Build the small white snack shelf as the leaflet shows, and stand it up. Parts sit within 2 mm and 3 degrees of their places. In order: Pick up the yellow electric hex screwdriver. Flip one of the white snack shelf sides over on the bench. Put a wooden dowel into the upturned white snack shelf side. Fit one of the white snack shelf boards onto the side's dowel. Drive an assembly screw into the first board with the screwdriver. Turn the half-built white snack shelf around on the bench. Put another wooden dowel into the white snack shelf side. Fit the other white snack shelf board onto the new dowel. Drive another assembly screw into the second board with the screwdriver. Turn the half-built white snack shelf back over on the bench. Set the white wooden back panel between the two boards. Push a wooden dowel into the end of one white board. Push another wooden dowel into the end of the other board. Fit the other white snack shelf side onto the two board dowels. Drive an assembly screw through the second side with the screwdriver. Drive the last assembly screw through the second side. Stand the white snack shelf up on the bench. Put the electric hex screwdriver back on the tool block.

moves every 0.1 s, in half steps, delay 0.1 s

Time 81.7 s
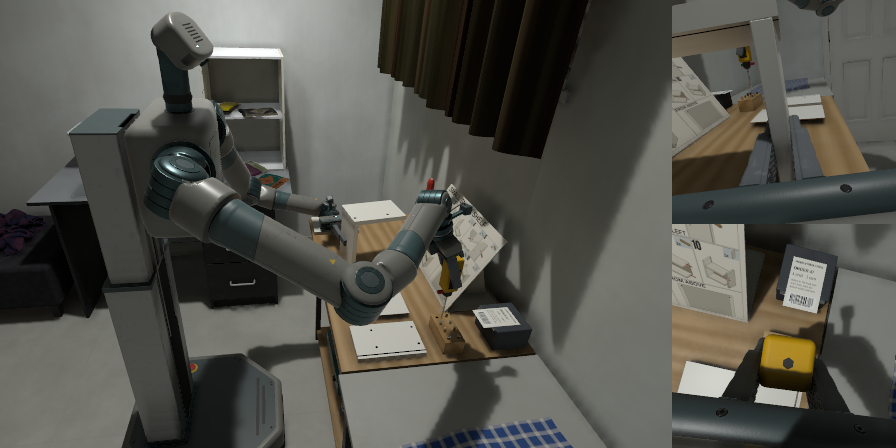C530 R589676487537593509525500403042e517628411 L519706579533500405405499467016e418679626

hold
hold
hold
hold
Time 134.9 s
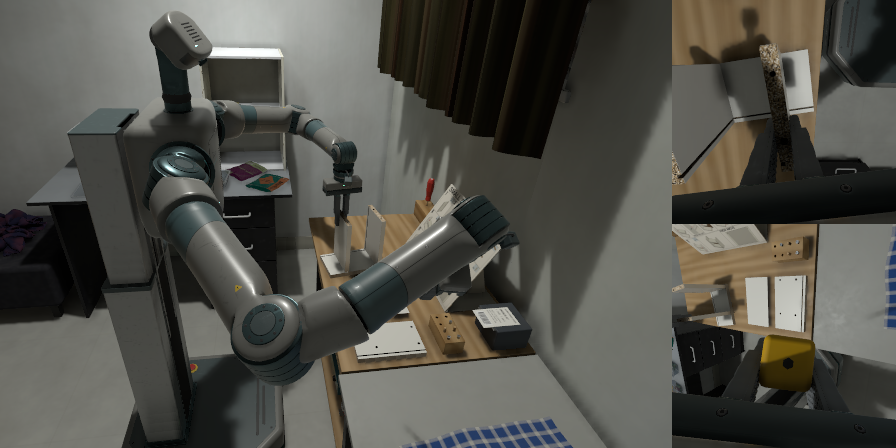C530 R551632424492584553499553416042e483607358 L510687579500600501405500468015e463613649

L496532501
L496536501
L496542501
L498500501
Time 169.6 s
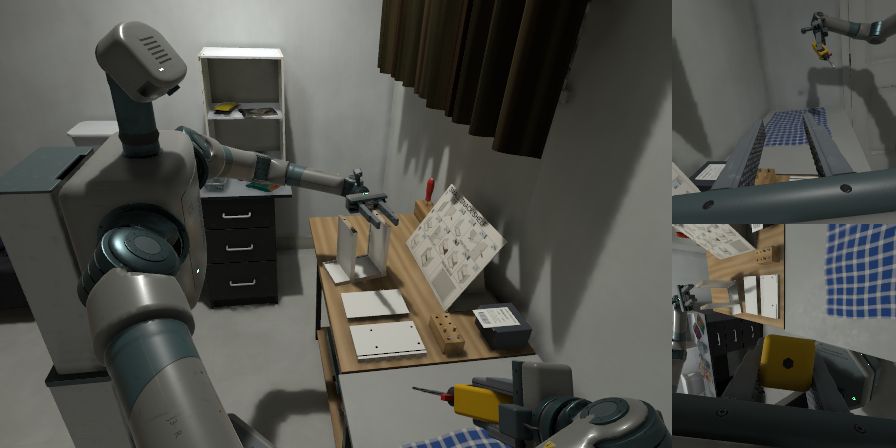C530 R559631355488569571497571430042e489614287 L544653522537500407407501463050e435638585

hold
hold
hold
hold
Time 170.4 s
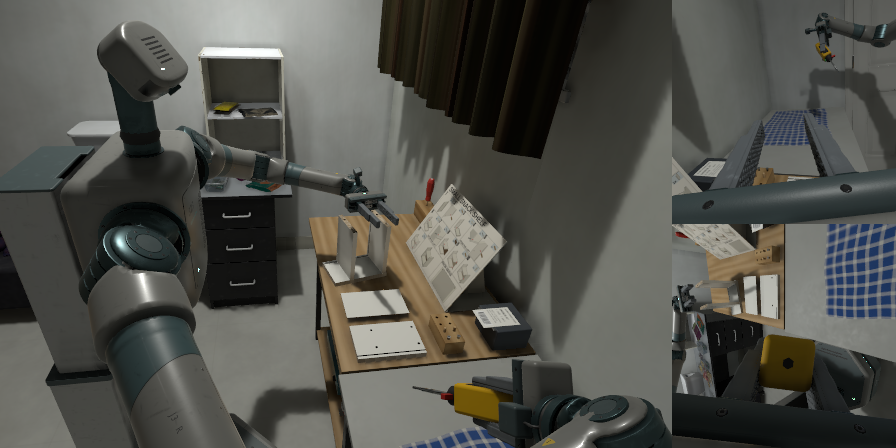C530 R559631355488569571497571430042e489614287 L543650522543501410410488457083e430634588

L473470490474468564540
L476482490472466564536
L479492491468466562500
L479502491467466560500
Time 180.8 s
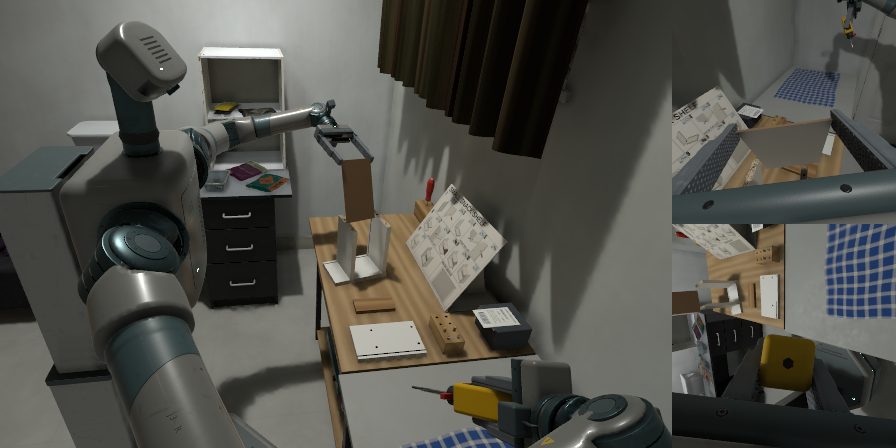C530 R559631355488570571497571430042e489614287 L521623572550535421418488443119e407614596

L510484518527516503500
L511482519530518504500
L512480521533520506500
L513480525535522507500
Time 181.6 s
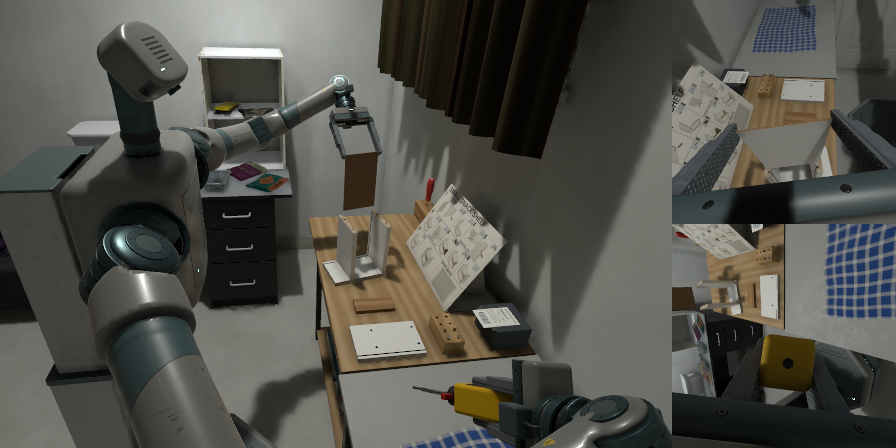C530 R559631355488569571497571430042e489614287 L526622579529565430408500461119e434612594

L497502502502502499500
L497498500
hold
hold
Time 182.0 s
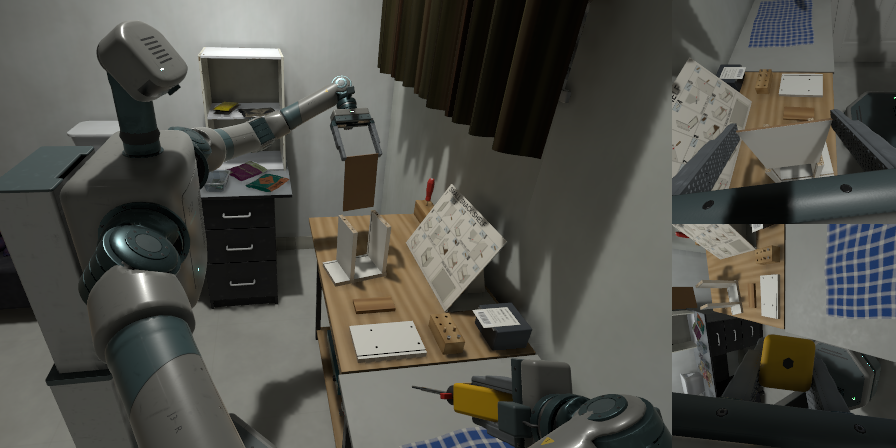C530 R559631355488569571497571430042e489614287 L526623580528566430407500463119e436612594

L499502498
L498508497
L498512494497498500500
L498512494
L497508495
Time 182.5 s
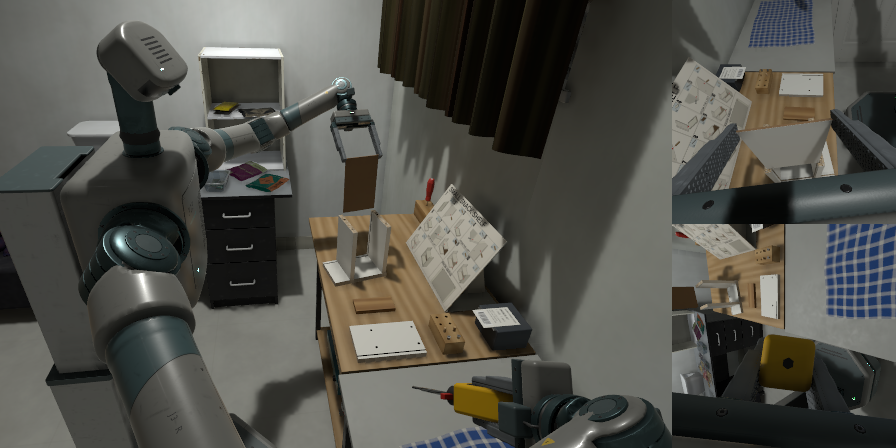C530 R559631355488569571497571430042e489614287 L526624579528566430407500463119e435612594

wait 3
L497498500
hold
hold
L496498498
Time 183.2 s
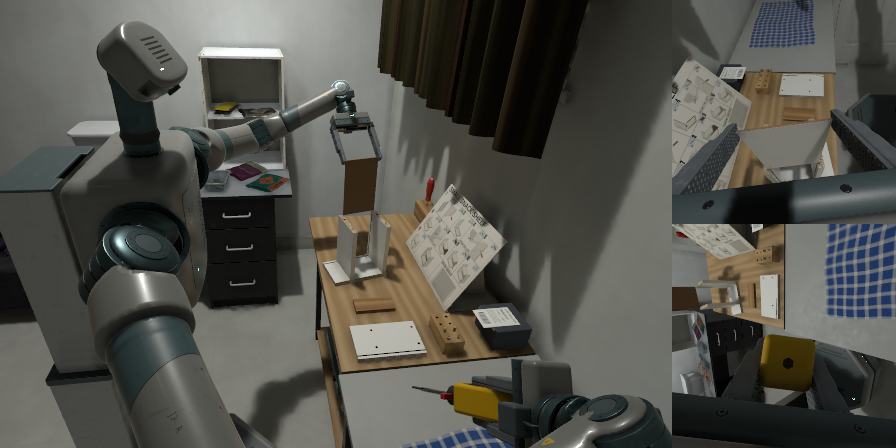C530 R559631355488569571497571430042e489614287 L526626579529565430408500462119e434613594

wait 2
L496500498
L496502498
L497506500
L497506500
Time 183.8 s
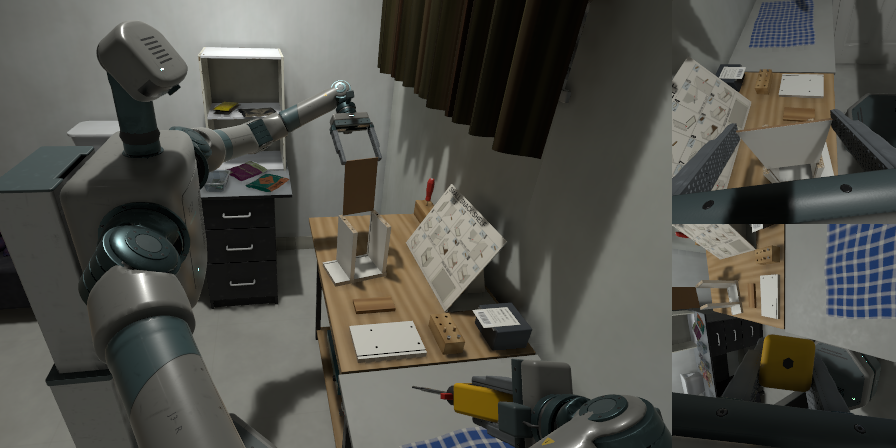C530 R559631355488569571497571430042e489614287 L526626579529565430408500462119e434613594

L497508500
L497508500
L497498500
hold
hold
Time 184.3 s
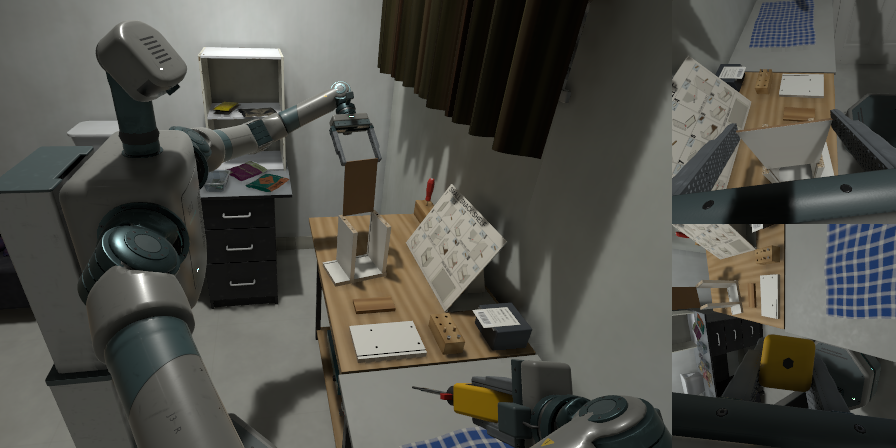C530 R559631355488569571497571430042e489614287 L526627579529565430408500462119e434613594

hold
hold
hold
L497488500
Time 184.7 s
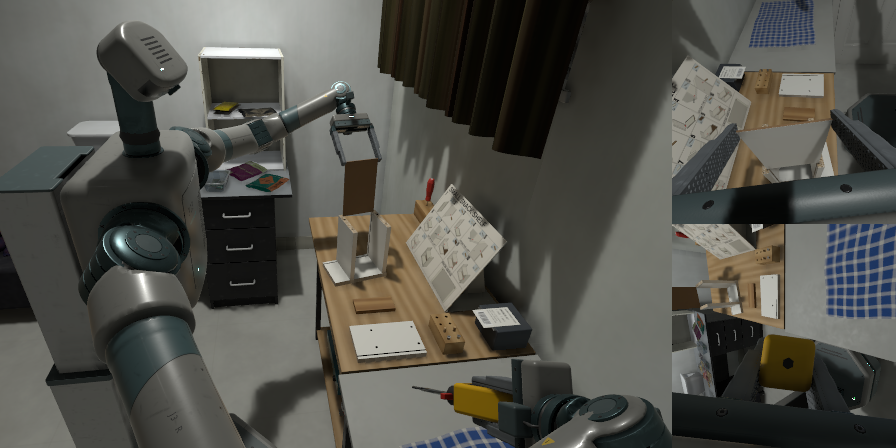C530 R559631355488569571497571430042e489614287 L526627579529565430408500462119e433613594

L497480500
L497480500
hold
hold
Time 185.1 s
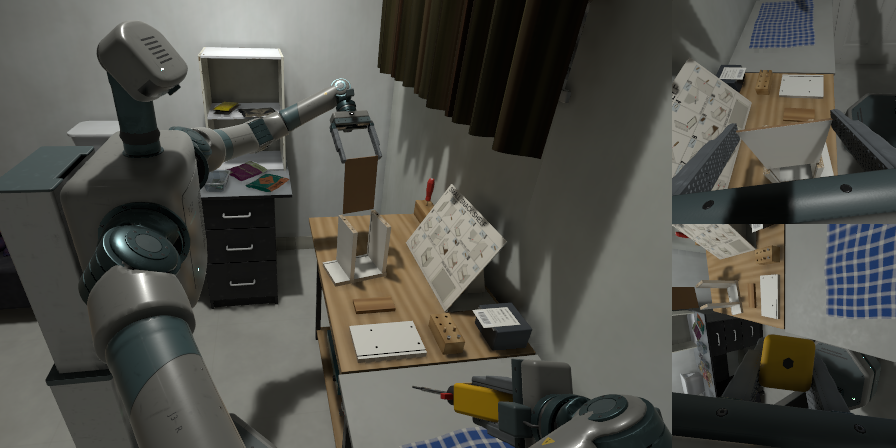C530 R559631355488569571497571430042e489614287 L526624579529565430407500462119e434613594

hold
L499502498497502500500
L500506500
L500506500497502500500
hold
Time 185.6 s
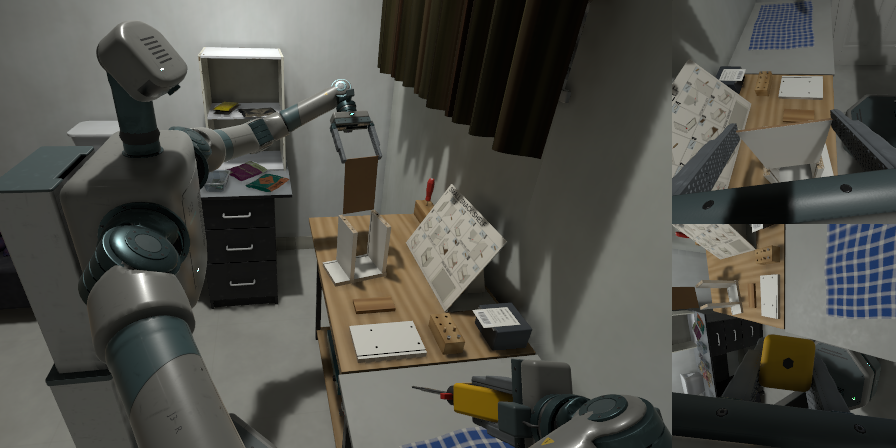C530 R559631355488569571497571430042e489614287 L526625579528564429407500463119e435613594

hold
L494498499
hold
hold
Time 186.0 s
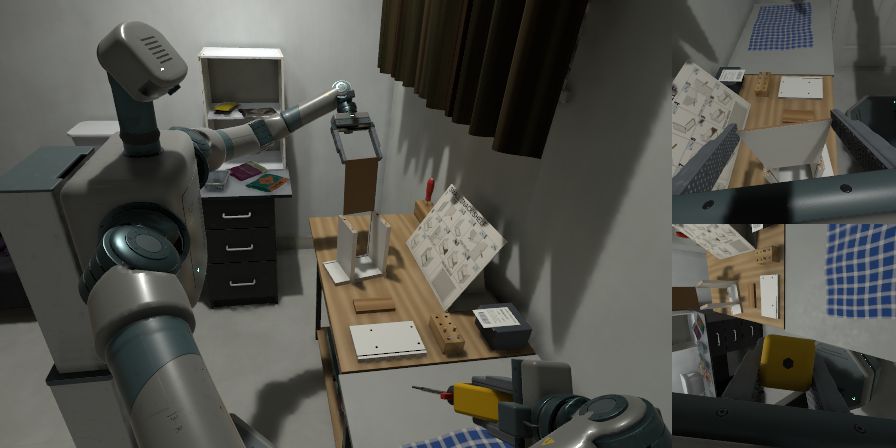C530 R559631355488569571497571430042e489614287 L526626579528564428407499463119e435613593

L496498501
L495498503
hold
L494498502
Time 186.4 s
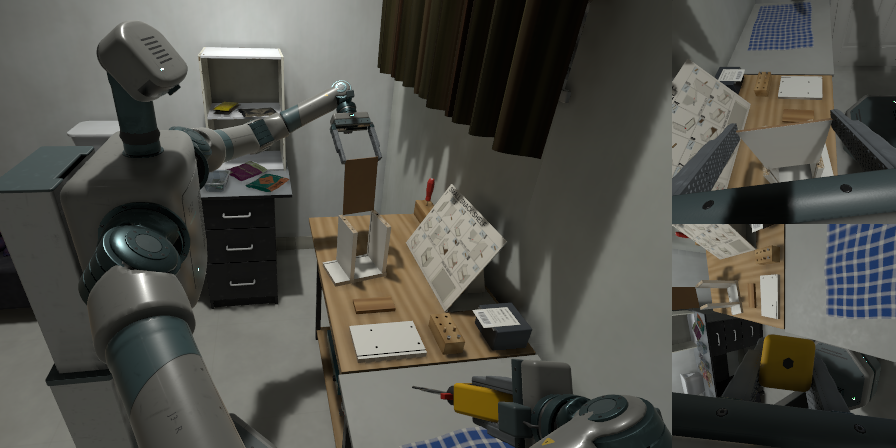C530 R559631355488569571497571430042e489614287 L526626579528564428407499463119e435613593

L494502499
L496504498
L497506500
L497508500
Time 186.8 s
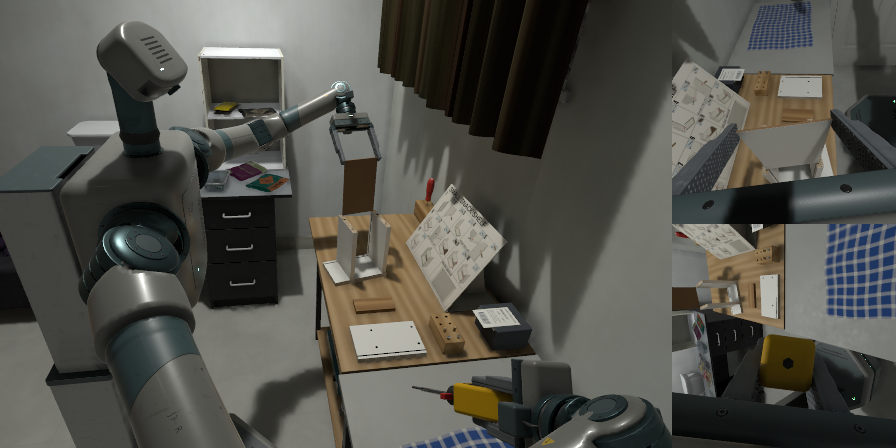C530 R559631355488569571497571430042e489614287 L525626579528564428407499463119e434613594

L497508500
L497508500
L497498500
L499498498
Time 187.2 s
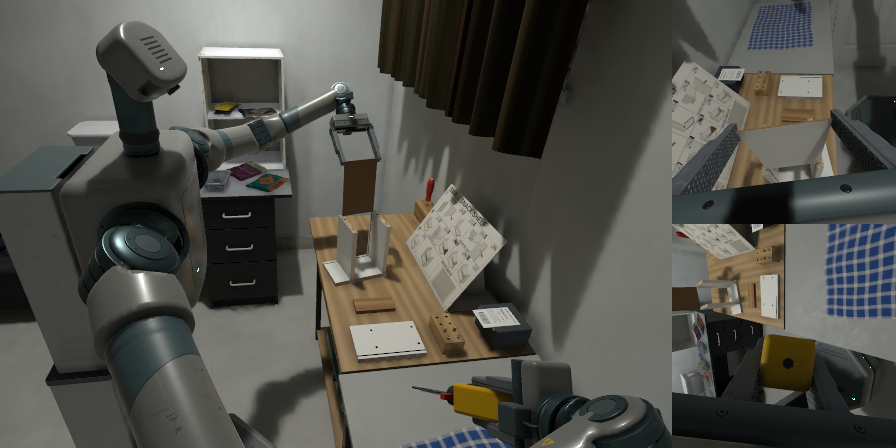C530 R559631355488569571497571430042e489614287 L525627580528564428407499463119e434614594

hold
hold
hold
hold
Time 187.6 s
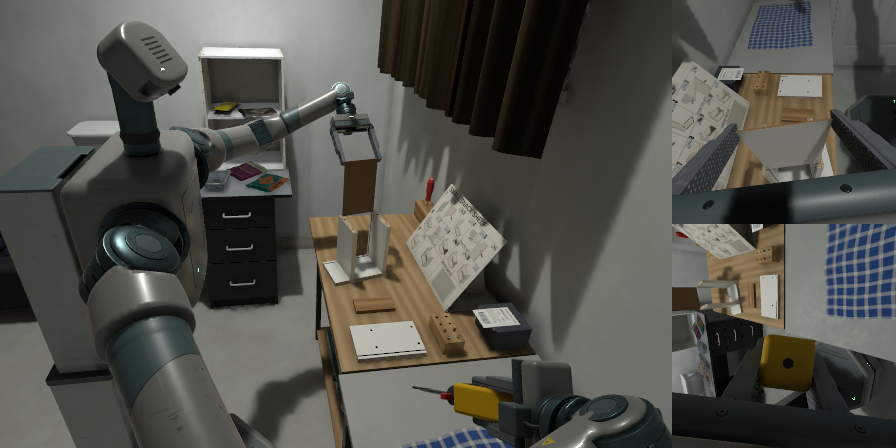C530 R559631355488569571497571430042e489614287 L526627579528564428407499463119e434614594

L497488500
L497478500
hold
L496488498
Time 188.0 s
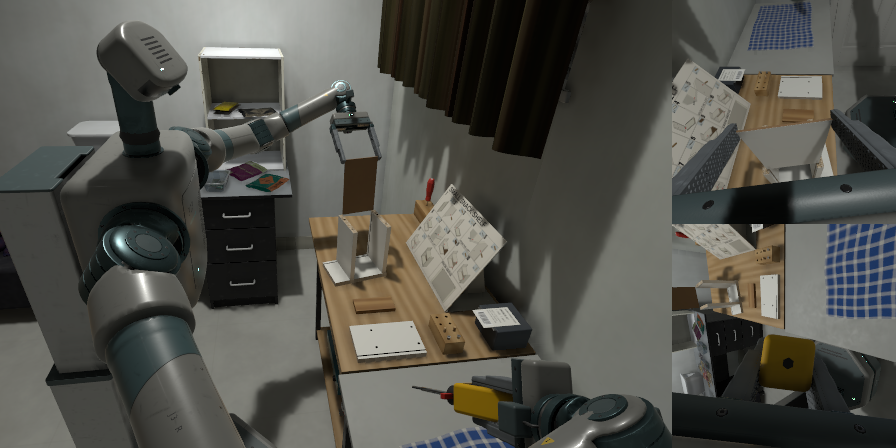C530 R559631355488570571497571430042e489614287 L526625580528564428407499463119e435613594

hold
hold
hold
L499504498
L503508498501498502500
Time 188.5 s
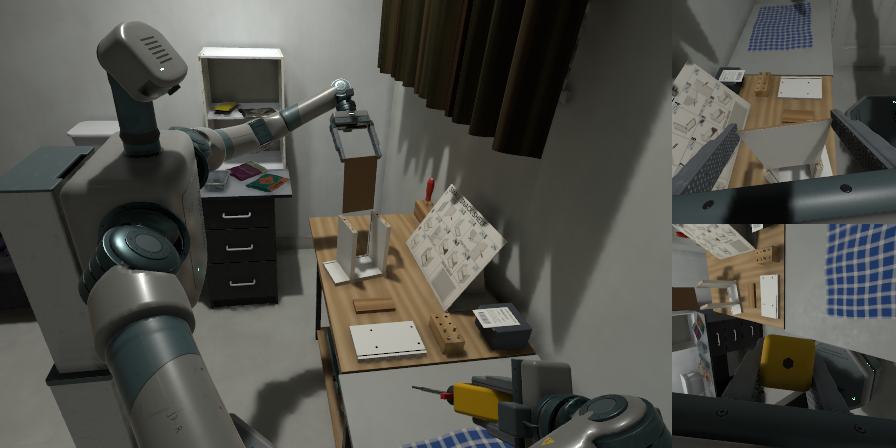C530 R559631355488569571497571430042e489614287 L525624579528564428407499463119e435613594

L502508496
hold
hold
hold
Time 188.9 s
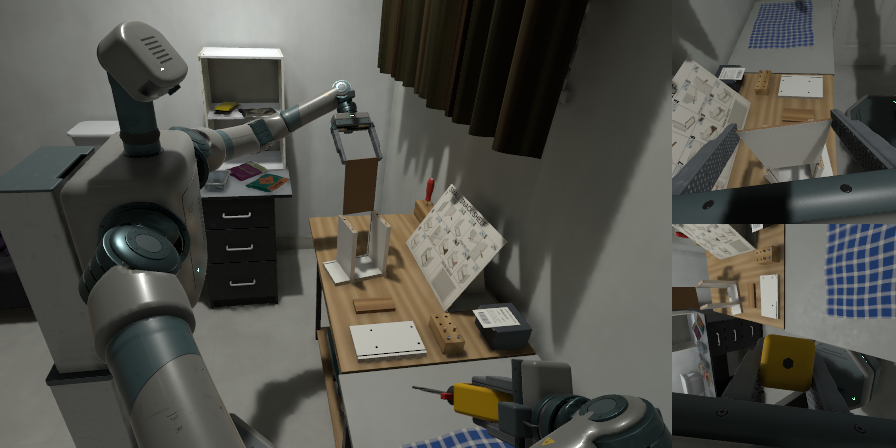C530 R559631355488569571497571430042e489614287 L526626579528565429407499462119e435613593

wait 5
L497500500
L497504500
L497508500
L497508500
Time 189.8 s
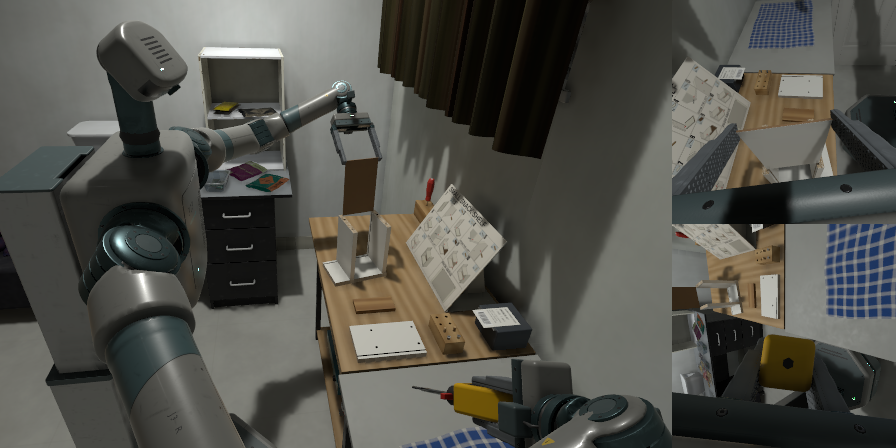C530 R559631355488569571497571430042e489614287 L526626579528565429407499462119e435613593

L497508500
L497508500
L497498500
L499498498
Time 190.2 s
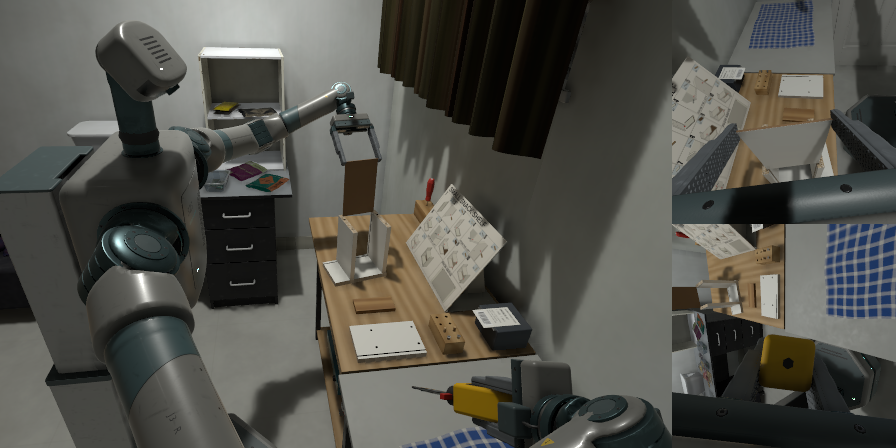C530 R559631355488569571497571430042e489614287 L526627579528564429407499462119e434614593

hold
hold
hold
hold
L497488500
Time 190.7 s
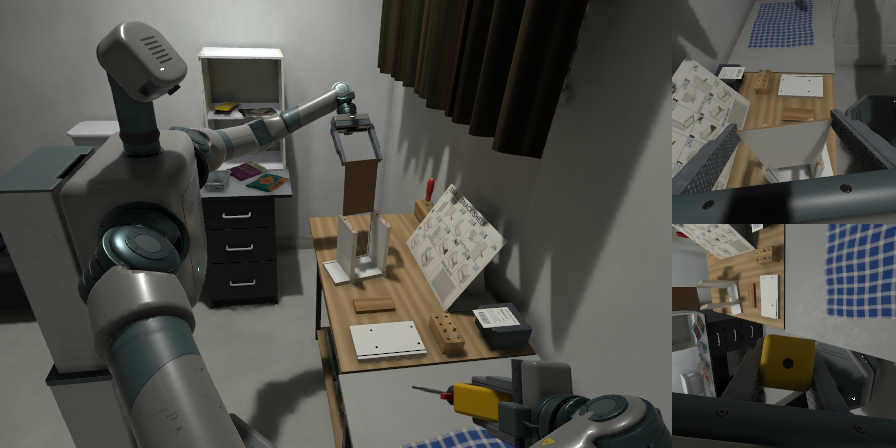C530 R559631355488569571497571430042e489614287 L526627579528565429407499462119e435613593

L497478500
L497478500
hold
hold
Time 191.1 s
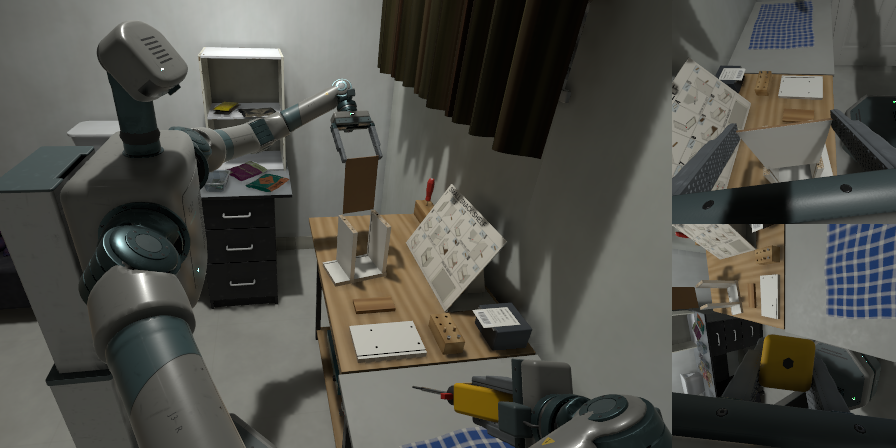C530 R559631355488569571497571430042e489614287 L526624579528565429407499462119e435613593

hold
L496504498499502498500
L496508498
L496508498
hold
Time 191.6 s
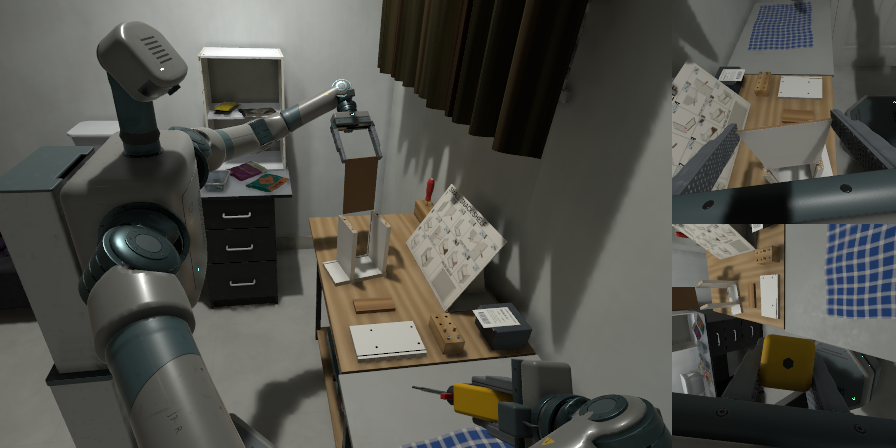C530 R559631355488569571497571430042e489614287 L526625579528564428407499463119e435613593

hold
hold
L497498502
hold
L497498502
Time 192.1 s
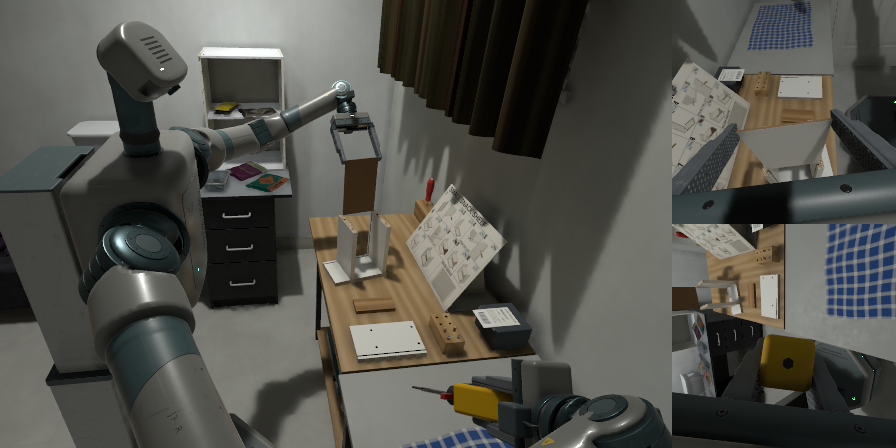C530 R559631355488569571497571430042e489614287 L526626579528564428407499463119e435613593

hold
L496500501
L497502500
L497506500
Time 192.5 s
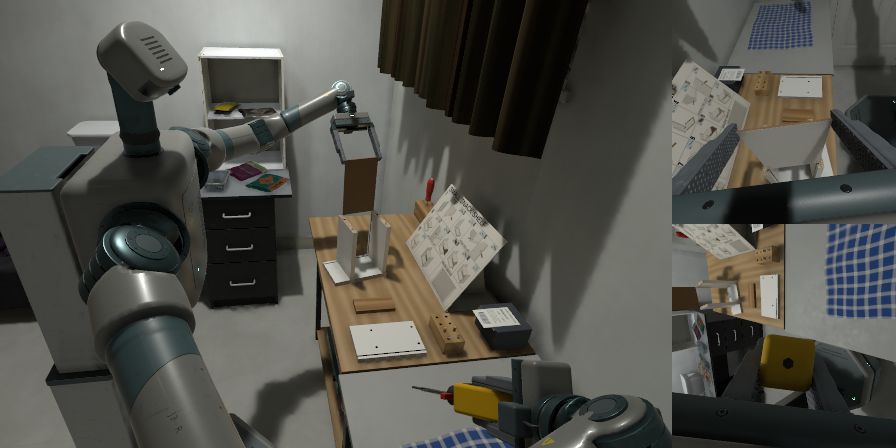C530 R559631355488569571497571430042e489614287 L526626579528564428407499463119e435613593

L497508500
L497508500
L497508500
L497498500
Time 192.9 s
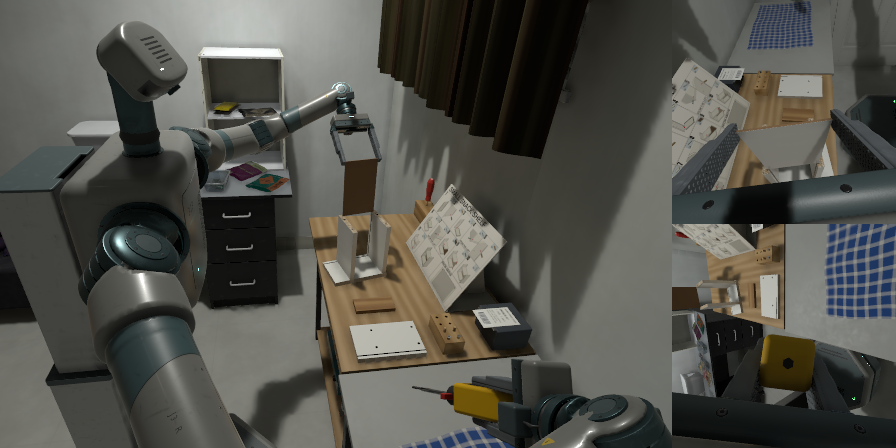C530 R559631355488569571497571430042e489614287 L526627580528564428407499463119e435614593

hold
hold
hold
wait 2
L496488498
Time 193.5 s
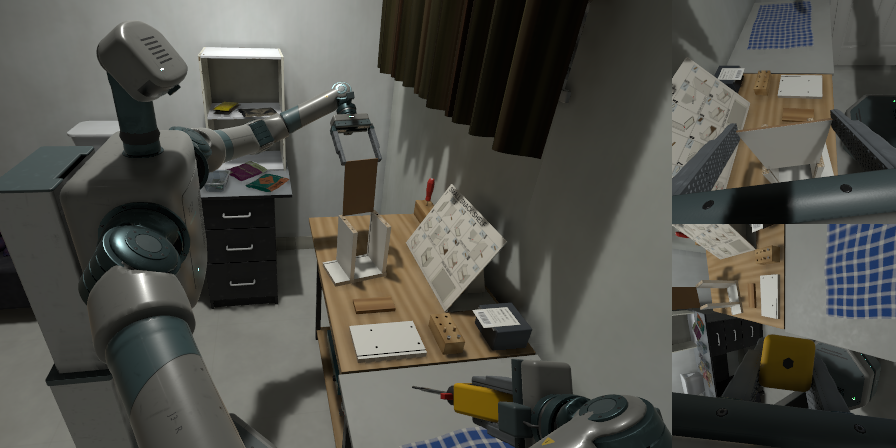C530 R559631355488569571497571430042e489614287 L526627580528564428407499463119e435614593

L497478500
L497478500
hold
hold
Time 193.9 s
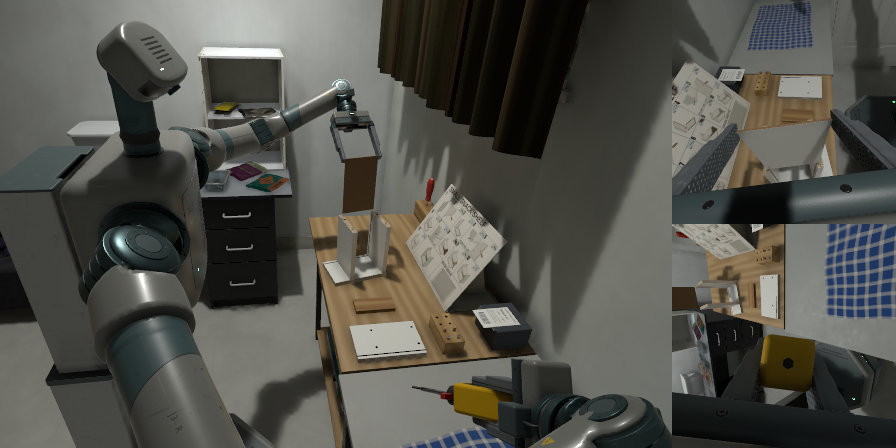C530 R559631355488569571497571430042e489614287 L526624580528564429407499463119e435613593

hold
L498504497497498500500
L498508497
L498508497
hold
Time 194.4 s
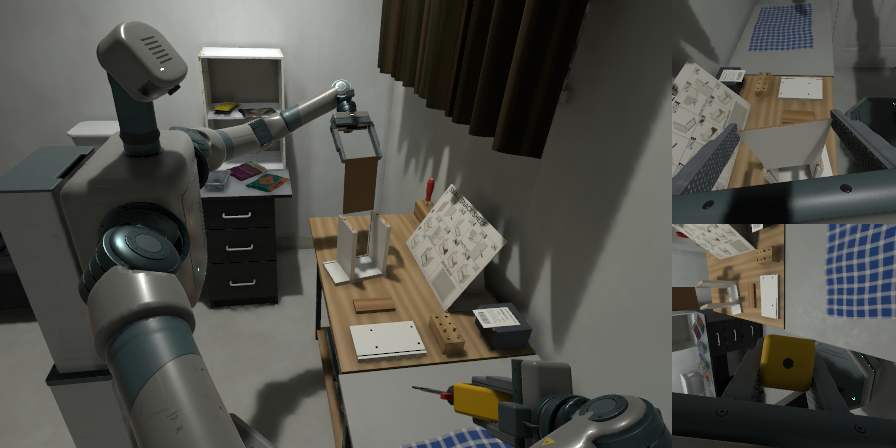C530 R559631355488569571497571430042e489614287 L526625579528563428407499462119e435613593

hold
hold
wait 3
L497498502
L498498504
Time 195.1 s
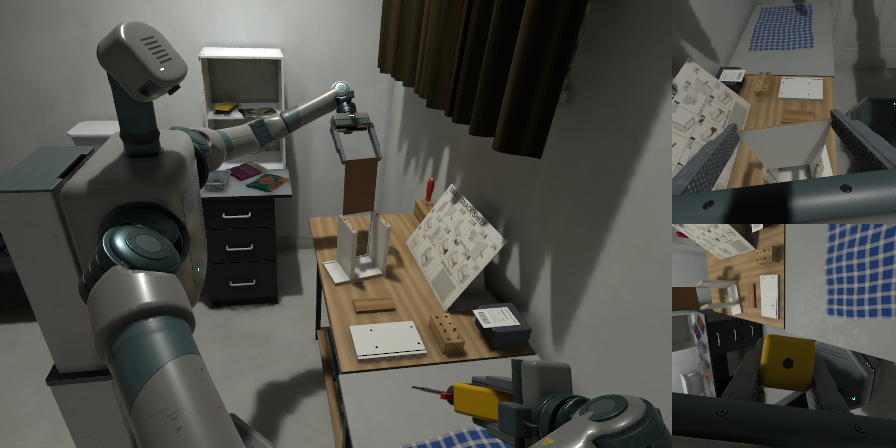C530 R559631355488569571497571430042e489614287 L526626579528563428407499462119e435613593

hold
hold
L497502500
L497506500
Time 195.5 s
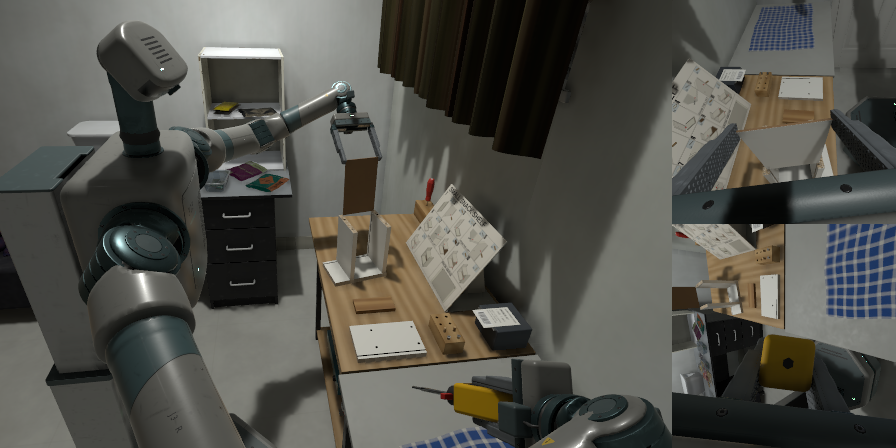C530 R559631355488569571497571430042e489614287 L526626580528563428407499462119e435613593

L497508500
L497508500
L497508500
L497498500
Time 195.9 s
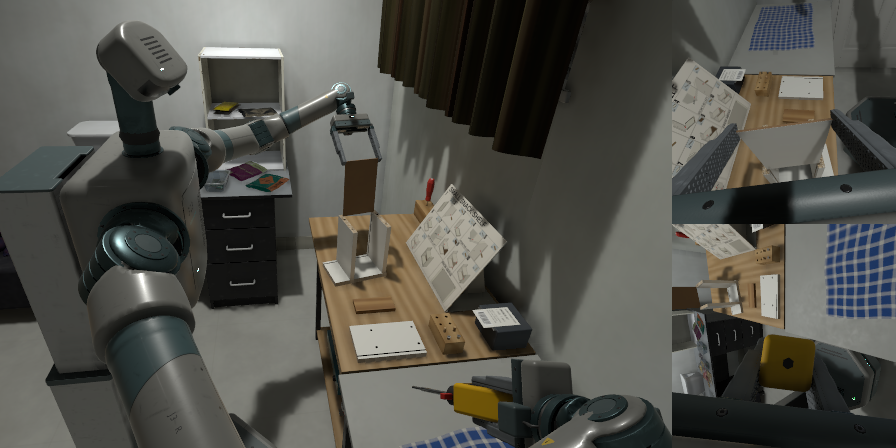C530 R559631355488569571497571430042e489614287 L526627580529563428407499462119e435614593

hold
hold
hold
hold
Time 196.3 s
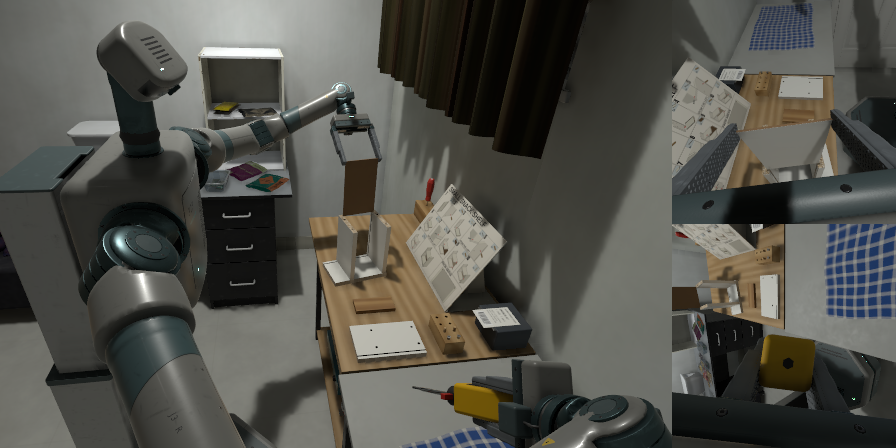C530 R559631355488569571497571430042e489614287 L526627580528563428407499462119e435614593

hold
L497488500
L497480500
L496480498
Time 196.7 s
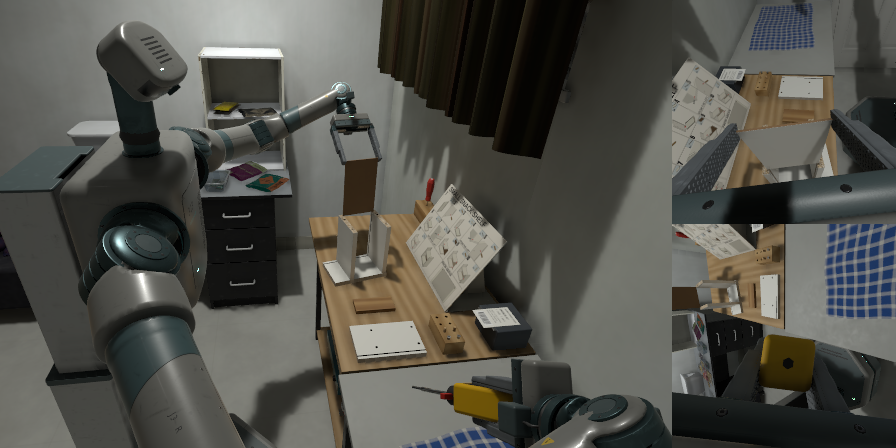C530 R559631355488569571497571430042e489614287 L526626580528563428407499462119e435613593

L496488498
hold
hold
hold
L499502498
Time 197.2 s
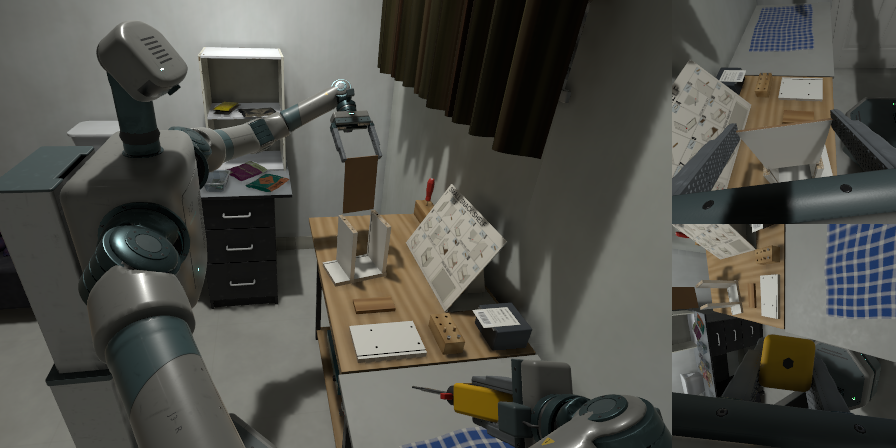C530 R559631355488569571497571430042e489614287 L526624580528563428407499462119e435613593

L498508497
L498508497
hold
hold
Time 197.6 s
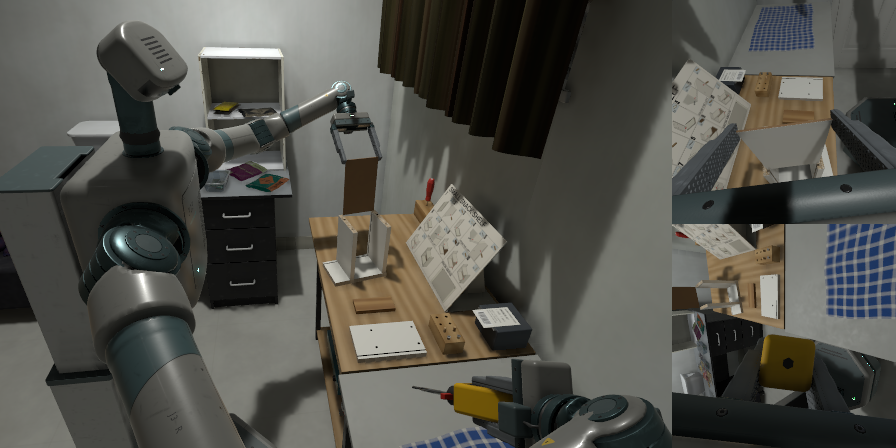C530 R559631355488569571497571430042e489614287 L526626579528563428407499462119e435613593

hold
L496498501
hold
L494498502
hold
L496500501
L497502500
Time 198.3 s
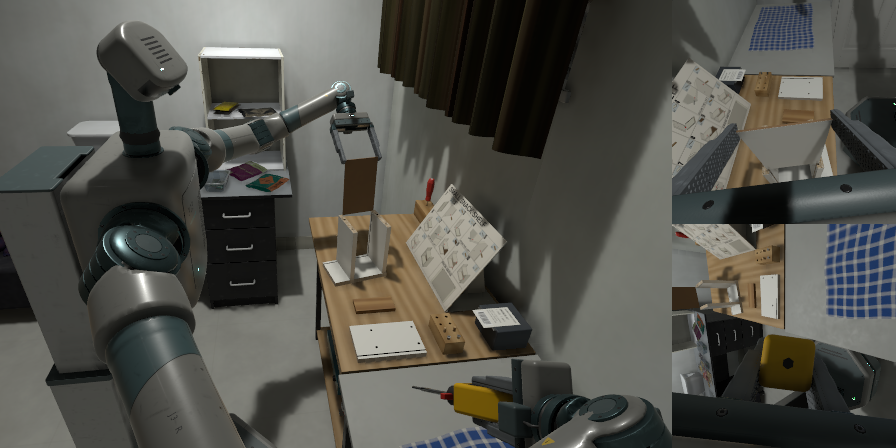C530 R559631355488569571497571430042e489614287 L526626580528563428407499462119e435613594

L497506500
L499508498
L497508500
L497508500
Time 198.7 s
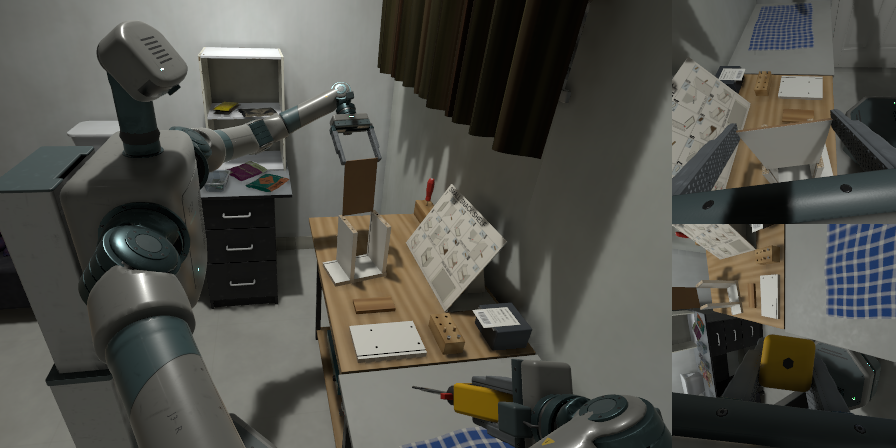C530 R559631355488569571497571430042e489614287 L526627580528563428407499462119e434614594

L497498500
hold
hold
hold
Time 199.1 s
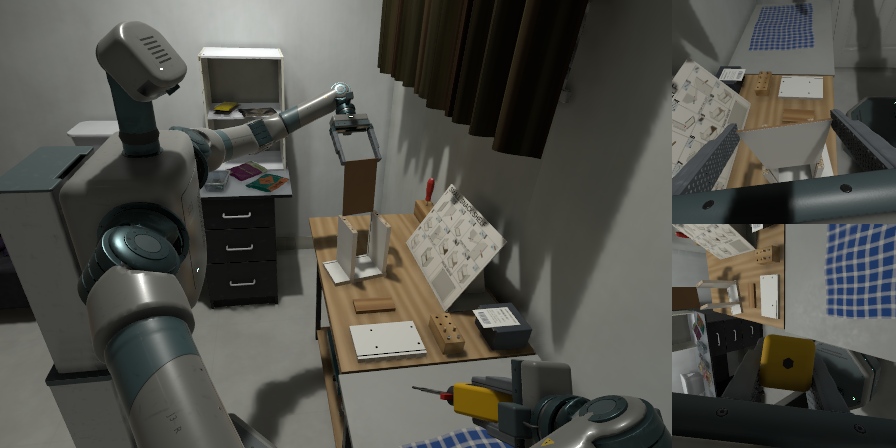C530 R559631355488569571497571430042e489614287 L526627580529563428407499462119e434614594

hold
hold
L497488500
L497480500
L499480498
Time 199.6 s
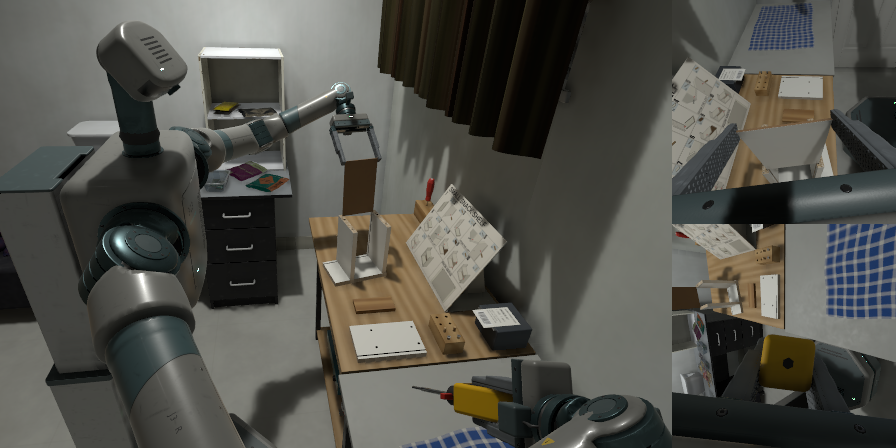C530 R559631355488569571497571430042e489614287 L526627580528563428407499462119e434614594

L498488497502500499500
hold
hold
L496498501500500500500
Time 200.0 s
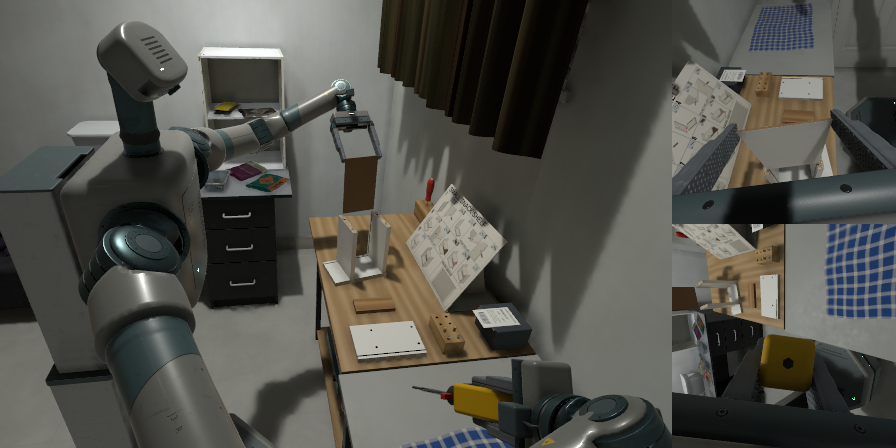C530 R559631355488569571497571430042e489614287 L526624580529564428407499462119e435613594

hold
L497498500502504499500
L497498500505510497500
L496498498507514495500
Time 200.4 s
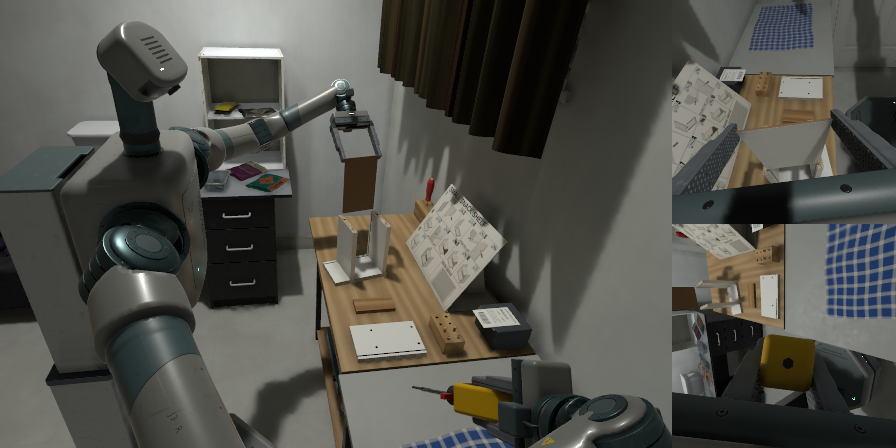C530 R559631355488569571497571430042e489614287 L526624580528564428407499463119e435613594

L494500499507514495500e519492496
L494500499505514497500
L494500499507514495500e516484498
L494500499507514495500
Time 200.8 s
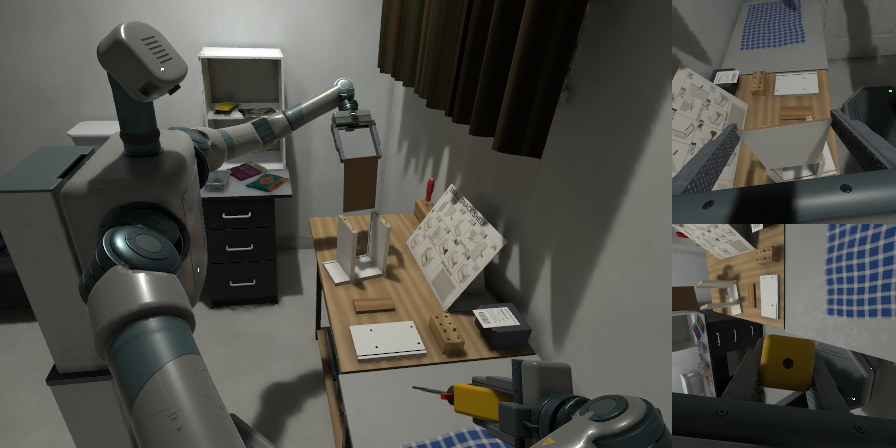C530 R559631355488569571497571430042e489614287 L525625580523566429404503472119e439611593

L496498501507512495500e513486498
L496498501507512495500e516486498
L496498501507514495500
L494500499507514495500e516484498
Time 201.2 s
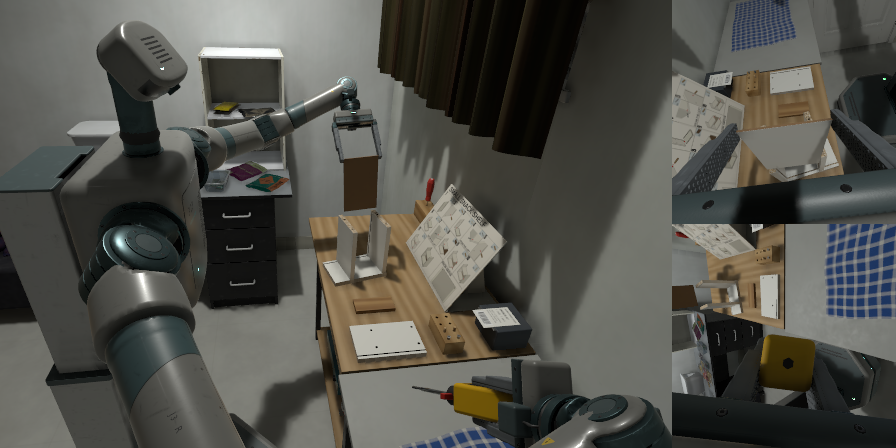C530 R559631355488569571497571430042e489614287 L525625580520568430402506479119e440609593

L496500498507514495500
L494500499507512495500e514484500
L496500501507514495500
L496498501507514495500e515484497
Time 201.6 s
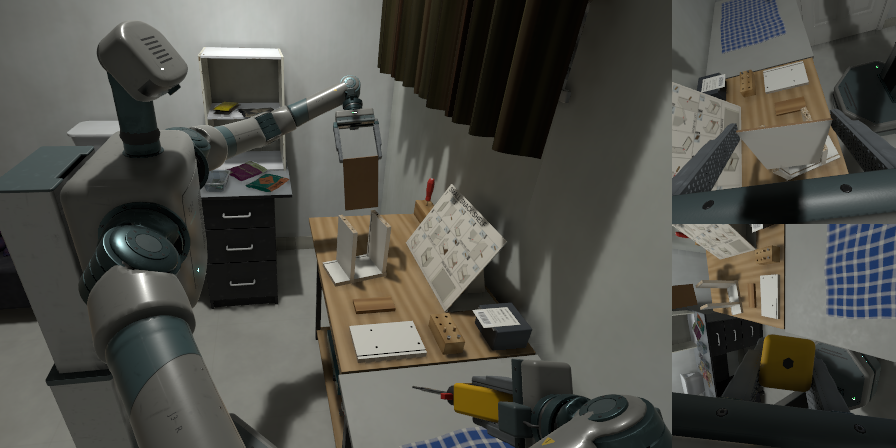C530 R559631355488569571497571430042e489614287 L525625580515571431401510488119e441606593

L496500501507514495500
L494498499507514495500e510484498
L494500499507512495500
L496498501505512497500e512484496
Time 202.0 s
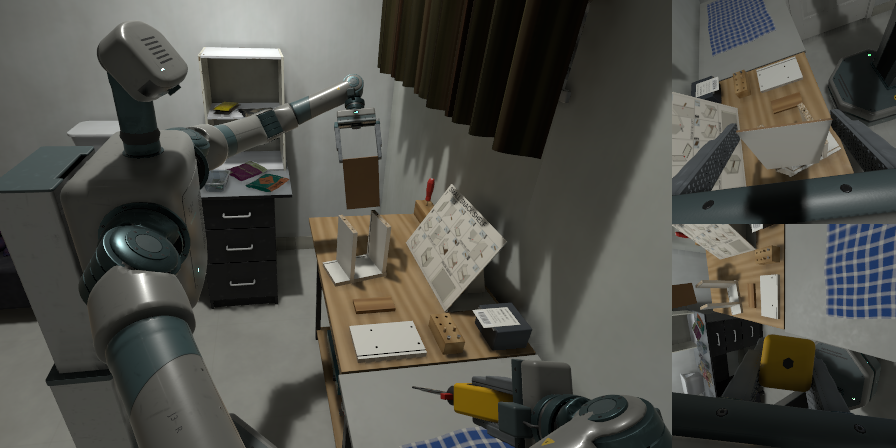C530 R559631355488569571497571430042e489614287 L524625580511573433401513499119e443603593

L496500501504514495500
L496500501505514494500
L496500501507514495500e512486496
L496498501507514495500
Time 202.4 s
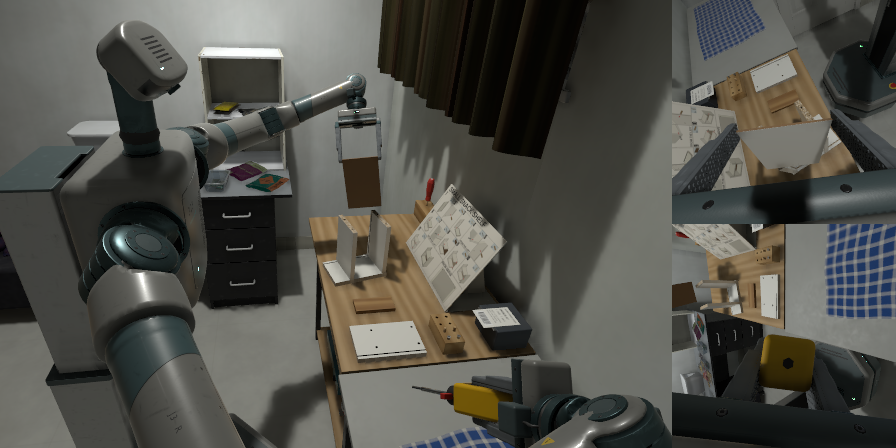C530 R559631355488569571497571430042e489614287 L524626580508575434401516506119e444602592

L496498501507514495500
L496500501507514495500e512484496
L496500501507514495500
L496498501507512495500
